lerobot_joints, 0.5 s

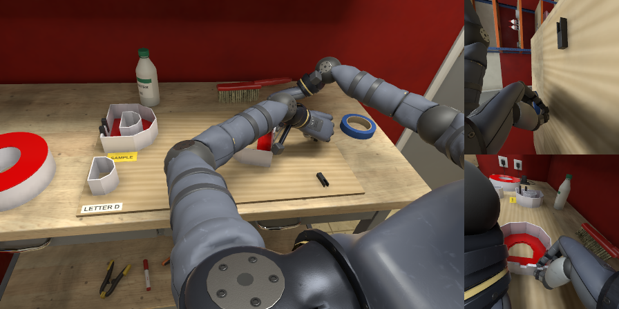R joints 70 27 -66 59 103 -66 -19, 638 -91 53, -31 29 -91, 67 75 1, 0, tips 14 32 124, 18 46 124, 6 46 62, -10 43 55, -22 42 51. L joints 70 1 -81 65 100 -41 -98, 575 -213 37, 54 -44 -71, 64 77 0, 1, tips 15 -36 125, 16 -59 125, 7 -44 66, -10 -40 59, -21 -40 53. Torso joints 710. Base. Camera -5 281 587, 69 -27 -67, -31 -95 6
{"right_j1.pos": 70.0, "right_j2.pos": 27.5, "right_j3.pos": -65.9, "right_j4.pos": 59.5, "right_j5.pos": 102.9, "right_j6.pos": -65.7, "right_j7.pos": -19.2, "right_grip.pos": 0, "right_thumb_x.pos": 14.5, "right_thumb_y.pos": 31.9, "right_thumb_z.pos": 123.6, "right_index_x.pos": 18.3, "right_index_y.pos": 46.1, "right_index_z.pos": 124.0, "right_middle_x.pos": 6.1, "right_middle_y.pos": 45.6, "right_middle_z.pos": 62.0, "right_ring_x.pos": -9.9, "right_ring_y.pos": 43.2, "right_ring_z.pos": 55.5, "right_little_x.pos": -21.8, "right_little_y.pos": 41.8, "right_little_z.pos": 51.0, "left_j1.pos": 70.1, "left_j2.pos": 1.2, "left_j3.pos": -80.9, "left_j4.pos": 64.6, "left_j5.pos": 99.8, "left_j6.pos": -40.7, "left_j7.pos": -98.1, "left_grip.pos": 1, "left_thumb_x.pos": 15.1, "left_thumb_y.pos": -36.1, "left_thumb_z.pos": 124.6, "left_index_x.pos": 15.6, "left_index_y.pos": -59.3, "left_index_z.pos": 125.4, "left_middle_x.pos": 6.6, "left_middle_y.pos": -44.1, "left_middle_z.pos": 66.3, "left_ring_x.pos": -9.6, "left_ring_y.pos": -40.3, "left_ring_z.pos": 58.7, "left_little_x.pos": -21.1, "left_little_y.pos": -40.0, "left_little_z.pos": 53.2, "t1.pos": 709.6, "forward.pos": 0.0, "left.pos": 0.0, "turn_left.pos": 0.0}

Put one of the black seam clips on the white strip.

{"right_j1.pos": 70.1, "right_j2.pos": 27.4, "right_j3.pos": -65.9, "right_j4.pos": 59.4, "right_j5.pos": 102.9, "right_j6.pos": -65.8, "right_j7.pos": -19.1, "right_grip.pos": 0, "right_thumb_x.pos": 19.4, "right_thumb_y.pos": 44.5, "right_thumb_z.pos": 119.6, "right_index_x.pos": 19.7, "right_index_y.pos": 33.5, "right_index_z.pos": 118.3, "right_middle_x.pos": 6.1, "right_middle_y.pos": 45.7, "right_middle_z.pos": 62.0, "right_ring_x.pos": -10.1, "right_ring_y.pos": 42.7, "right_ring_z.pos": 55.8, "right_little_x.pos": -21.2, "right_little_y.pos": 41.1, "right_little_z.pos": 51.3, "left_j1.pos": 80.8, "left_j2.pos": 5.7, "left_j3.pos": -90.9, "left_j4.pos": 85.6, "left_j5.pos": 69.8, "left_j6.pos": -39.6, "left_j7.pos": -32.6, "left_grip.pos": 0, "left_thumb_x.pos": 15.7, "left_thumb_y.pos": -42.3, "left_thumb_z.pos": 122.9, "left_index_x.pos": 16.6, "left_index_y.pos": -52.0, "left_index_z.pos": 123.3, "left_middle_x.pos": 6.6, "left_middle_y.pos": -44.0, "left_middle_z.pos": 64.7, "left_ring_x.pos": -10.4, "left_ring_y.pos": -41.1, "left_ring_z.pos": 58.1, "left_little_x.pos": -20.7, "left_little_y.pos": -40.9, "left_little_z.pos": 52.2, "t1.pos": 708.4, "forward.pos": -0.1, "left.pos": 0.0, "turn_left.pos": 0.0}
